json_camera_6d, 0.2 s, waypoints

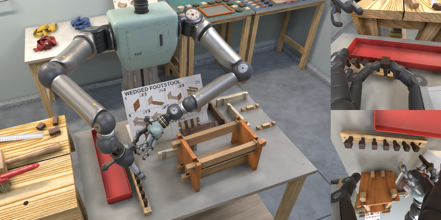R -122 225 1221, 33 48 81, -54 -61 58, 105, tips 0 -63 145, 23 102 129, 0 60 147, -23 101 131. L -135 158 1388, -77 64 -1, -44 -52 73, 10, tips 0 14 144, 23 -79 145, 0 -14 146, -23 -79 145. Base. Camera 1995, -3 -76 -65
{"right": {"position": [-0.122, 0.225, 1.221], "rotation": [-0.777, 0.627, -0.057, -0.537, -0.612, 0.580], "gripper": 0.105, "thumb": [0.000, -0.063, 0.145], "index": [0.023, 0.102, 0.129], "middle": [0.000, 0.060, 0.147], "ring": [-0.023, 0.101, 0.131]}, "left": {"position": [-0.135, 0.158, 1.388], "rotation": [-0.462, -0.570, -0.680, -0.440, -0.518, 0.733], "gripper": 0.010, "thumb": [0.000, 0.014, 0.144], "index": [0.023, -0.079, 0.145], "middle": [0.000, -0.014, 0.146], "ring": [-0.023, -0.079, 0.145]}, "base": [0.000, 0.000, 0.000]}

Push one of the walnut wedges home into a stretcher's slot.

{"right": {"position": [-0.121, 0.224, 1.221], "rotation": [-0.777, 0.627, -0.058, -0.537, -0.612, 0.580], "gripper": 0.089, "thumb": [0.000, -0.056, 0.145], "index": [0.023, 0.102, 0.129], "middle": [0.000, 0.049, 0.147], "ring": [-0.023, 0.103, 0.129]}, "left": {"position": [-0.091, 0.119, 1.366], "rotation": [-0.444, -0.585, -0.679, -0.410, -0.541, 0.734], "gripper": 0.000, "thumb": [0.000, -0.015, 0.127], "index": [0.023, -0.079, 0.145], "middle": [0.000, 0.030, 0.115], "ring": [-0.023, -0.078, 0.145]}, "base": [0.000, 0.000, 0.000]}
